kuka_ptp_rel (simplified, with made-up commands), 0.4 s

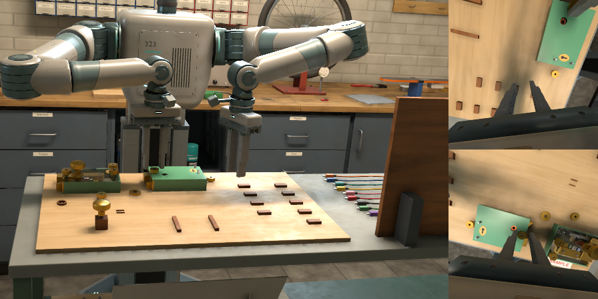R joints 83 28 -86 128 -95 94 92, 440 -73 956, 0 0 -100, 13 -99 0, 33. L joints 104 35 -111 120 -87 73 14, 509 143 961, 0 0 -100, -93 -36 0, 36. Torso joints 724. Base. Camera 2021 -291 1481, -93 24 -28, 23 97 7

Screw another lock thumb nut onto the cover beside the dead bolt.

R: PTP_REL {A1 1.52, A2 4.70, A3 -0.26, A4 -1.33, A5 1.29, A6 -0.87, A7 -38.01}
R: GRIP(35.0)
L: PTP_REL {A1 0.30, A2 -3.68, A3 1.14, A4 9.52, A5 -1.93, A6 -0.47, A7 13.45}
